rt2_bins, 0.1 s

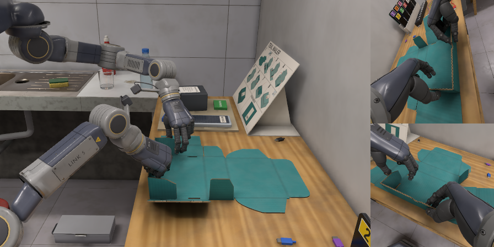R 470 -40 847, -14 43 -89, 99 9 -11, 0, tips 16 34 124, 25 46 124, 6 46 123, -10 42 56, -22 41 51. L 522 98 849, 0 0 -100, -48 88 0, 44, tips 15 -17 124, 23 -76 126, 7 -75 125, -10 -41 66, -21 -39 59. Base. Camera 549 -839 1335, 0 92 -40, 100 0 1

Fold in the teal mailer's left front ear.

0 128 128 128 128 128 128 255 128 128 128 128 128 128 128 128 128 128 128 128 128 128 128 124 118 128 128 128 115 146 128 127 128 128 128 128 128 128 128 128 128 128 128 128 128 128 128 128
